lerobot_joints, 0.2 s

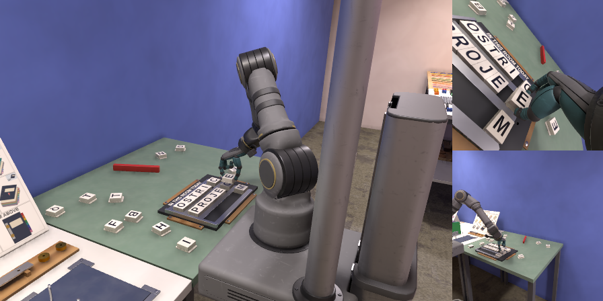R joints 38 38 -28 107 78 50 -121, 352 -329 59, 1 0 -100, 100 5 1, 20, tips 12 16 104, 12 61 105, 6 38 53. Torso joints 550. Base. Camera -136 708 587, 41 -84 -35, -89 -45 3
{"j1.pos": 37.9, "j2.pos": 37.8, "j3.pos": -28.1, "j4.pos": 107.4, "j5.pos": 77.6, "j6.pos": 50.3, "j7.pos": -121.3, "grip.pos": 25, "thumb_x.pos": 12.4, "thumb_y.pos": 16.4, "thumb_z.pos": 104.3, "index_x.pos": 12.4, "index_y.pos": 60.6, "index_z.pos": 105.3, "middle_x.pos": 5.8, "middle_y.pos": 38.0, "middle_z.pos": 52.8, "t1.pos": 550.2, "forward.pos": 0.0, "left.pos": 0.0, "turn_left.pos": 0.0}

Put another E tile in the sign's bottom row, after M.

{"j1.pos": 45.0, "j2.pos": 43.2, "j3.pos": -30.0, "j4.pos": 100.6, "j5.pos": 76.5, "j6.pos": 55.0, "j7.pos": -121.5, "grip.pos": 6, "thumb_x.pos": 13.5, "thumb_y.pos": 26.6, "thumb_z.pos": 102.2, "index_x.pos": 13.9, "index_y.pos": 50.4, "index_z.pos": 103.2, "middle_x.pos": 5.7, "middle_y.pos": 38.0, "middle_z.pos": 53.2, "t1.pos": 550.1, "forward.pos": 0.0, "left.pos": 0.2, "turn_left.pos": 0.0}
